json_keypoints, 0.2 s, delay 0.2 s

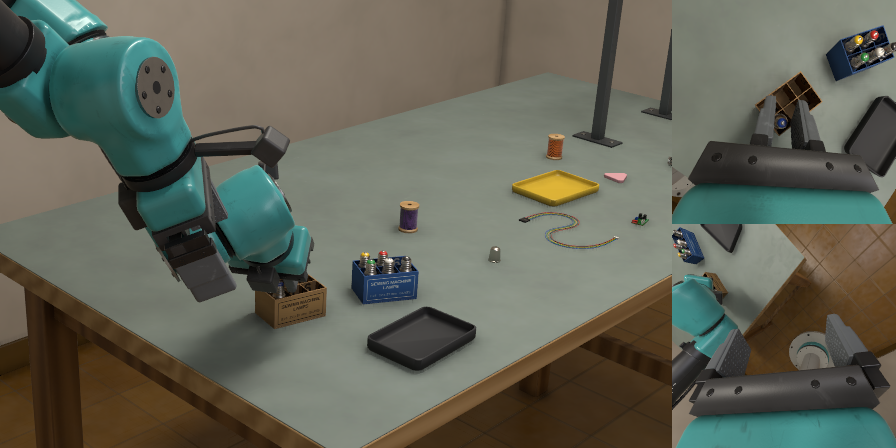R 535 -286 246, 46 12 -88, -27 -93 -26, 94. L 727 -15 67, 43 54 -72, 78 -62 1, 22. Camera 214 -1195 675, 41 83 -39, 90 -43 4
{"right": {"points": [480.7, -300.5, 351.9, 550.7, -233.6, 261.0, 520.0, -339.2, 231.0]}, "left": {"points": [675.1, -79.9, 153.5, 743.8, -28.4, 67.0, 710.6, -2.1, 66.6]}}

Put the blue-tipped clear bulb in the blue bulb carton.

{"left": {"points": [675.1, -79.8, 157.0, 738.6, -24.2, 70.4, 715.8, -6.2, 70.2]}}
